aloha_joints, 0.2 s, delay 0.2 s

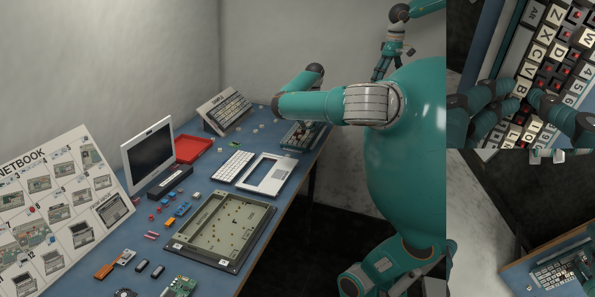R joints 18 141 22 134 -40 68 140, 290 -231 263, 0 0 -100, 0 100 0, 126, tips 0 -75 146, 12 74 147, -12 74 147. L joints 88 18 -58 77 -113 100 120, 491 -50 46, 0 1 -100, 66 75 1, 9, tips 0 15 145, 12 -14 147, -12 -8 146. Torso joints 441. Base. Camera -483 1072 710, 72 -51 -46, -58 -81 -2
[1.537, 0.320, -1.005, 1.349, -1.972, 1.741, 2.093, 0.07, 0.000, 0.015, 0.145, 0.012, -0.014, 0.147, -0.012, -0.008, 0.146, 0.312, 2.463, 0.387, 2.340, -0.701, 1.188, 2.443, 1.00, 0.000, -0.075, 0.146, 0.012, 0.074, 0.147, -0.012, 0.074, 0.147, 0.441, 0.000, 0.000, 0.000]

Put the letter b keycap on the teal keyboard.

[1.493, 0.353, -0.928, 1.353, -1.880, 1.718, 2.043, 0.19, 0.000, 0.021, 0.145, 0.012, -0.020, 0.147, -0.012, -0.019, 0.146, 0.311, 2.464, 0.388, 2.340, -0.701, 1.188, 2.443, 1.00, 0.000, -0.075, 0.146, 0.012, 0.074, 0.147, -0.012, 0.074, 0.147, 0.441, 0.000, 0.000, 0.000]
